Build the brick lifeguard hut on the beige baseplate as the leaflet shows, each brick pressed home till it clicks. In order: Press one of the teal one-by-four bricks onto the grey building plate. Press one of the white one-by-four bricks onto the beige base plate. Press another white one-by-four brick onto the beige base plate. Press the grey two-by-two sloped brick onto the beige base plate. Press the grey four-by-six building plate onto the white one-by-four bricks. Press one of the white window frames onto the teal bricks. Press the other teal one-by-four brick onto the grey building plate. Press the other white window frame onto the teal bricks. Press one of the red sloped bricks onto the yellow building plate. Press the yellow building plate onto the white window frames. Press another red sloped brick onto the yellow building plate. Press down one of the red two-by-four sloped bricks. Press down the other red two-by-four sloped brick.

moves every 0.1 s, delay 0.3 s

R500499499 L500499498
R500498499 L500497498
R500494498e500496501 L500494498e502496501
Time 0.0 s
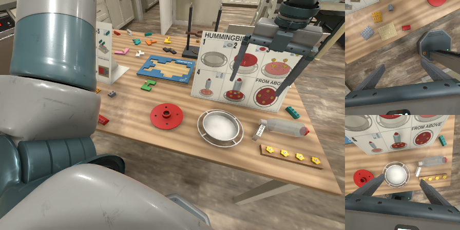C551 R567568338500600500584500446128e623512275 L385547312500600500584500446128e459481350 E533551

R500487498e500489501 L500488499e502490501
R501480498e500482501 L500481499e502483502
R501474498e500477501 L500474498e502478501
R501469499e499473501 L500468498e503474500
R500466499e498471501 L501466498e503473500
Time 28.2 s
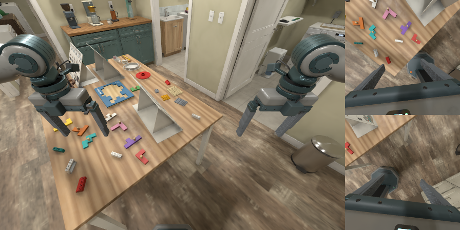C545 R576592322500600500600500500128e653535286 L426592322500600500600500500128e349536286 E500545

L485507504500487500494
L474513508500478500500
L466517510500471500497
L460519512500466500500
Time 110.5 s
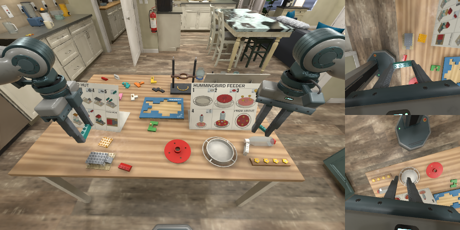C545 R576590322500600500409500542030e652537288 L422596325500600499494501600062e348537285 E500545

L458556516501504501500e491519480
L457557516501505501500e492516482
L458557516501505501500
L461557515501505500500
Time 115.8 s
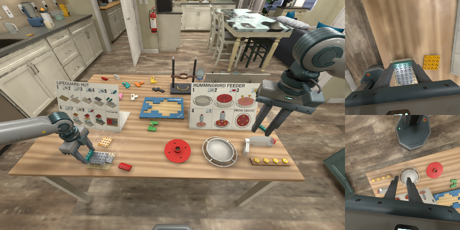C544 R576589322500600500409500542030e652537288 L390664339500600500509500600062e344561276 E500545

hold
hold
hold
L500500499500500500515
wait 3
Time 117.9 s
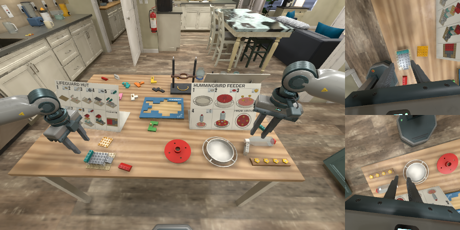C545 R592615338500600499409500542030e656548283 L397632335500600501515499599058e341552271 E500545

R527553526 L538444481499509500500
R522554521 L538444481499509500492e512475523
R515555514 L538445482499509500500
R509554508e494518507 L536447483499509500497
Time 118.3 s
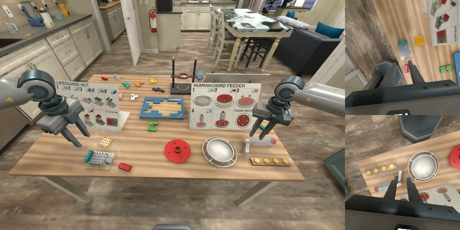C545 R602632348500600499409500542030e656554283 L409614330500600501525499597041e343547275 E500545

R503546503501499500500 L530455485499507500500
R501536501 L523465488500506499500
R500521500 L514479492
R499510499501500500500
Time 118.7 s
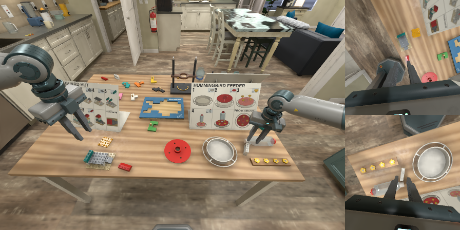C545 R607650352500600499409501542030e654561285 L421596325499600501534500594030e347539282 E500545

hold
R499500499
L500499499
hold
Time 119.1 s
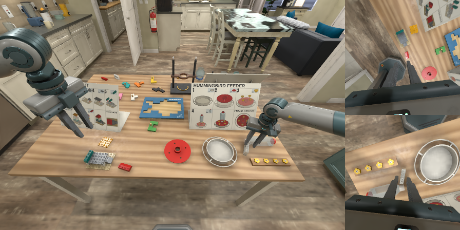C545 R607657353500600500409500541030e653564286 L425589322500600501538499592030e349534286 E500545

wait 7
R500506499
R500513499
R500520499
R500523499
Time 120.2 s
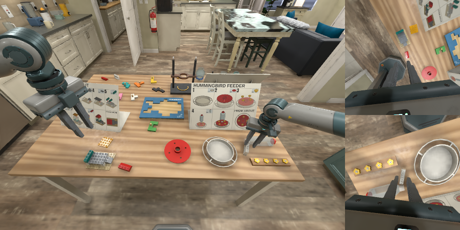C545 R607657353500600500409500542030e653564285 L426589322500600500538500592030e349534286 E500545

R500524499
R500525499
R500523499
R500520499
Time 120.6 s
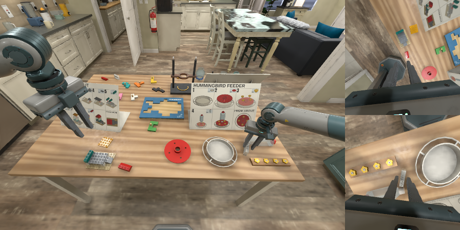C545 R607664353500600500409500542030e652567286 L426589322500600500538499592030e349534286 E500545

R500514499
hold
hold
R499500499500501500470
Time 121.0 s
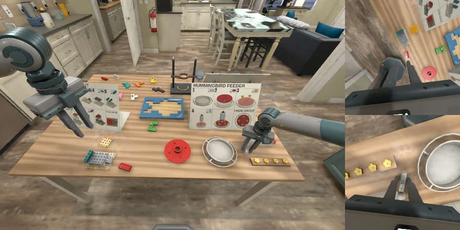C545 R607671352500600500409500542030e651570287 L426589322500600500538499592030e349534286 E500545

hold
hold
hold
hold
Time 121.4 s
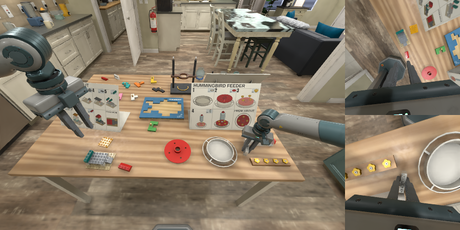C545 R607673353500600500409500542015e651571287 L426589322500600500538499592030e349534286 E500545

hold
R500490499
R500479499
R500463499e505482498
R499450499
R498439498500498500500
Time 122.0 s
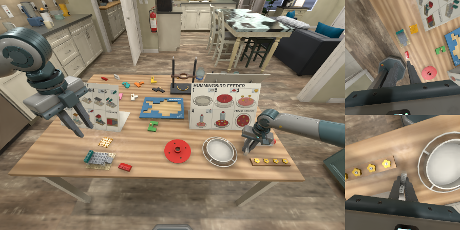C545 R607672352500600500409500542015e650571287 L426589322500600500538500592030e349534286 E500545

R496434495500496500500
R491433491500491500500
R487435485500487500500
R480437480499481500500
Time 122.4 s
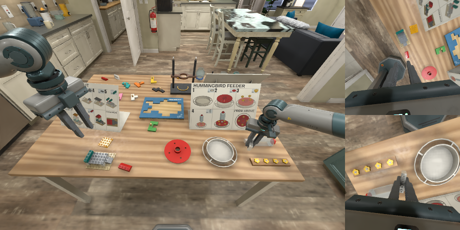C545 R606656352500600501409500541015e653565285 L426590322500600500538500592030e349534286 E500545

R475440475499476500500
R471443472499472500500e500479502
R469445469499470500500e500480502
R469446468499469500500e499480505
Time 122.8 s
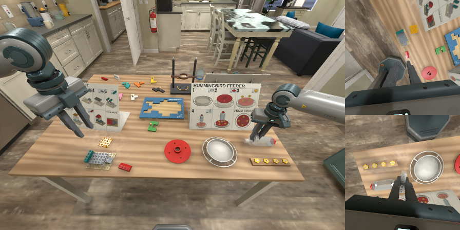C545 R602635348500600501404500527015e656557282 L426590322500600500538500592030e349534286 E500545

R468446468499469500500e496479507
R468446468499469500500
R468446468499468500500
R468447469499469500500
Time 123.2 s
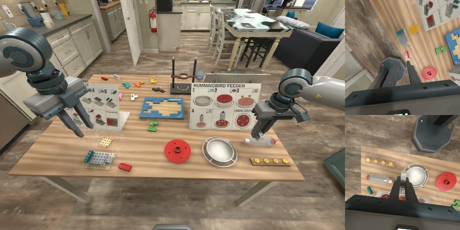C545 R592617339500600501400500494015e656551282 L426589322500600500538500592030e350534286 E500545

R470450470499471500500
R475458475499475500500
R480467480499480500500
R487480487
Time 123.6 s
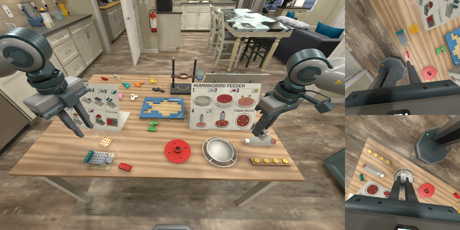C545 R583602330500600501407500464015e655544284 L426589322500600500538500592030e350534286 E500545

R493489493
hold
R500498498500499500500
hold
